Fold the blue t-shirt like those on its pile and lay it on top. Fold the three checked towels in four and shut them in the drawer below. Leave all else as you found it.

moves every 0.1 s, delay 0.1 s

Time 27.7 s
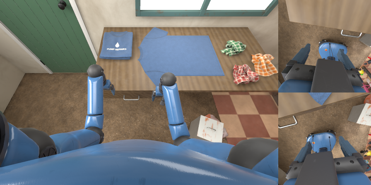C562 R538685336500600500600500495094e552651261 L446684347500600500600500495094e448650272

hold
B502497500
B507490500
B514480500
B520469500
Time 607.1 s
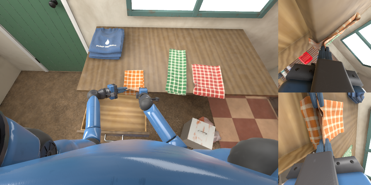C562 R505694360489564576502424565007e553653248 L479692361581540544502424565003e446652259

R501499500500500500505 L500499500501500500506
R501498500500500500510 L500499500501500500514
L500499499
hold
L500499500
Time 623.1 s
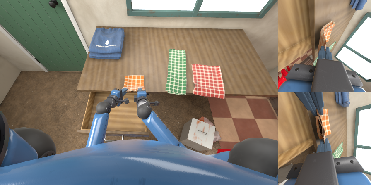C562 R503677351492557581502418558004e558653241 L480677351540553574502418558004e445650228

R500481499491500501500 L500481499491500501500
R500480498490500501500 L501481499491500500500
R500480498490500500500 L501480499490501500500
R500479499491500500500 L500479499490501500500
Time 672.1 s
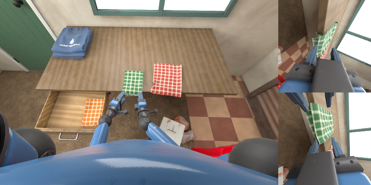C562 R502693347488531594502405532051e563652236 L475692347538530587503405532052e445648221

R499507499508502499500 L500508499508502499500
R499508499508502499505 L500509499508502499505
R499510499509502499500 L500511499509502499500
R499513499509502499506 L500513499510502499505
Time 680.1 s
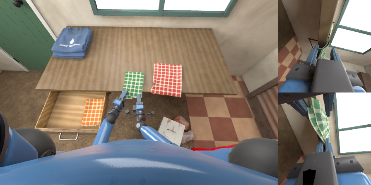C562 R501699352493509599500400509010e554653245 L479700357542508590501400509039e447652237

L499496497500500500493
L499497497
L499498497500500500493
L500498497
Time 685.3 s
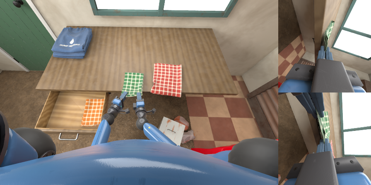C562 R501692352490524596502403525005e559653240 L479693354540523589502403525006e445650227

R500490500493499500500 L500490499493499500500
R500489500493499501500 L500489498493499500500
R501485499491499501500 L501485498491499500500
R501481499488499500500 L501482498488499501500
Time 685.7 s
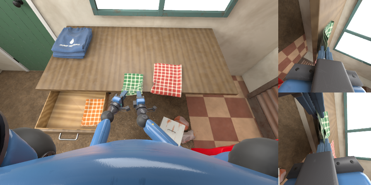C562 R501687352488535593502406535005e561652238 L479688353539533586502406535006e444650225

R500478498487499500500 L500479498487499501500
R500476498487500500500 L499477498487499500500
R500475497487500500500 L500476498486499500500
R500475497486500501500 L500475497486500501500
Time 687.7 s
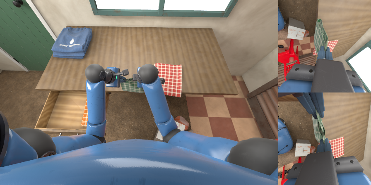C562 R502645348486587547503453588005e540648269 L480646349536583543503453588006e450651265

hold
hold
R500500500499500500500
hold
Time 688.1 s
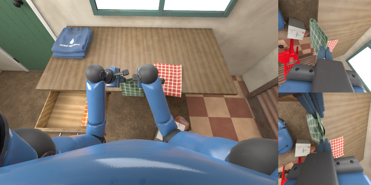C562 R502645348486587547503453588005e540648270 L480646349536583543503453588006e450651265

hold
hold
hold
hold
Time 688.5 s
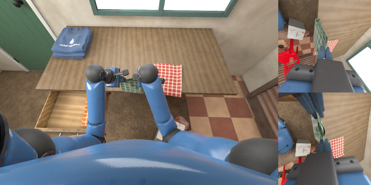C562 R502645348486587547503453588005e540648270 L480646349536583543503453588006e450651265

hold
hold
hold
hold
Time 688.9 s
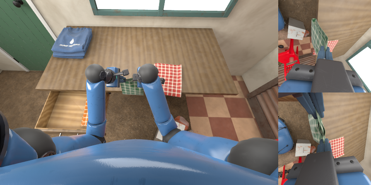C562 R502645348486587547503453588005e540648270 L480646349536583543503453588006e450651265

hold
hold
hold
hold
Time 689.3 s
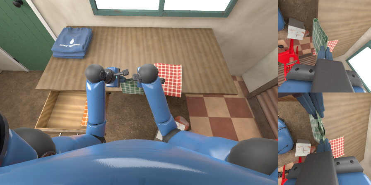C562 R502645348486587547503453588005e540648270 L480646349536583543503453588006e450651265

hold
hold
hold
hold
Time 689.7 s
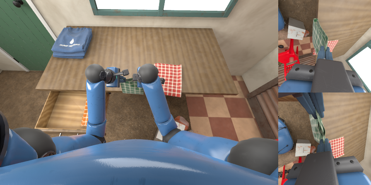C562 R502645348486587547503453588005e540648270 L480646349536583543503453588006e450651265

hold
hold
hold
hold
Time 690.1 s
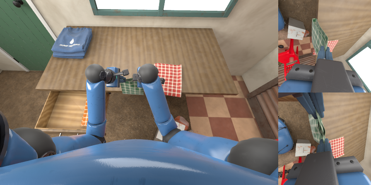C562 R502645348486587547503453588005e540648270 L480646349536583543503453588006e450651265

hold
hold
hold
hold
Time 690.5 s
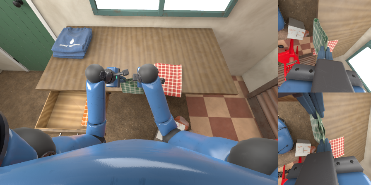C562 R502645348486587547503453588005e540648270 L480646349536583543503453588006e450651265

hold
hold
B500501500
B500506500
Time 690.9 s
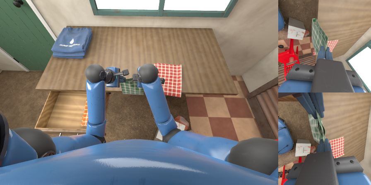C562 R502645348486587547503453588005e540648270 L480646349536583543503453588006e450651265

L500499500 B500514500
B500524500
B499533500
B499540500
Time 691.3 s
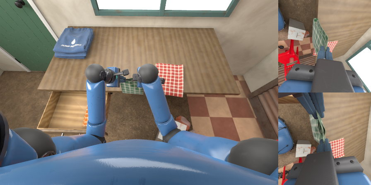C562 R501645348486587547503453588005e537648270 L479646349535583543503453588006e447651265

B499546499
B500550499
B500553500
B499555500
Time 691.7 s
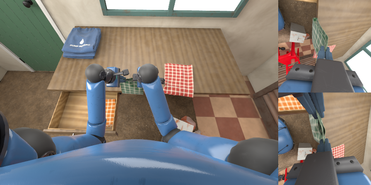C562 R502645348486587547503453588005e537648270 L480646349536583543503453588006e447651266

B499556499
B499555499
B499552500
B499549500
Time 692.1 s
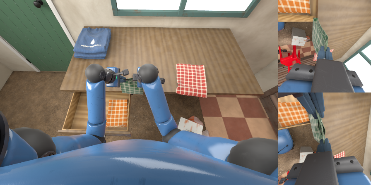C562 R502645348486587547503453588005e538648270 L480646349536583543503453588006e448651265

B500543500
B500537500
R502500500500500501500 B500529500
B499521499
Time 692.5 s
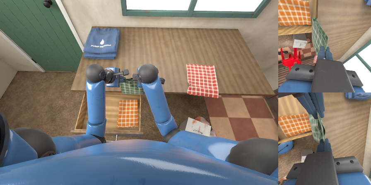C562 R502645348486587547503453588005e540648270 L480646349536583543503453588006e450651265

B500512500
hold
hold
hold
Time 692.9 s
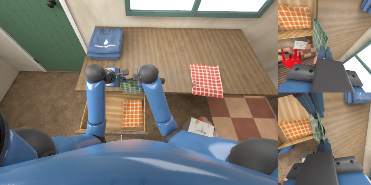C562 R502645348486587547503453588005e541648270 L480646349536583543503453588006e451651266

L501500500
hold
hold
hold
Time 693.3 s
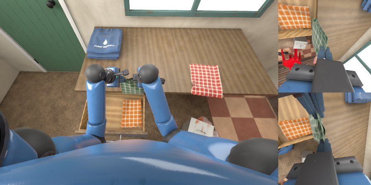C562 R502645348485587547503453588005e540648269 L480646349536583543503453588006e450651265

hold
hold
hold
hold
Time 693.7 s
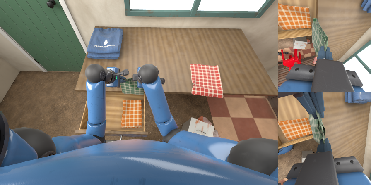C562 R502645348486587547503453588005e540648269 L480646349536583543503453588006e450651265

hold
R498506500498500500500 L498506500498500500500
R497513500496500500500 L497513500497500500500
R496519501495500500500 L496518501496500500500
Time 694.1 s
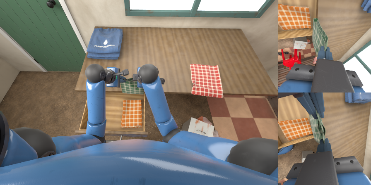C562 R501647348486588545503455589005e541648270 L479648349536584541503455589006e450651265

R496521502495500500500 L495521502494500500500
R496524502494500500500 L496524502493500501500
R497526503493500500500 L497525503494500501500
R499526504494500500500 L498526504495500500500
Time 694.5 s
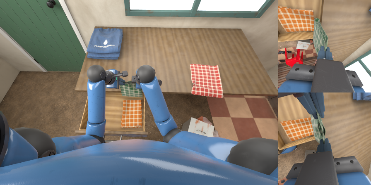C562 R500657349486592537503463593005e541648270 L478658350535587534503463593006e450651264

R500525506495500501500 L499526506495500500500
R500524507496500500500 L500524506495500500500
R500521507496500500500 L500521507496500500500
R501518506497500500500 L500518507497500500500
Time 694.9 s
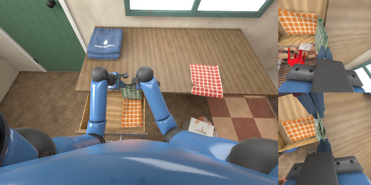C562 R499669352486594531503470595005e542648270 L477669353535590527503470595006e449651265

R501514506498500500500 L501514506498500500500
R500507503 L501507503
R500501501499500500500
hold
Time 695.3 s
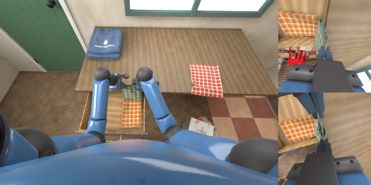C562 R500674354485595528503472596005e542647271 L478674355535590525503472596006e450651266

hold
R500500499
hold
R500500499
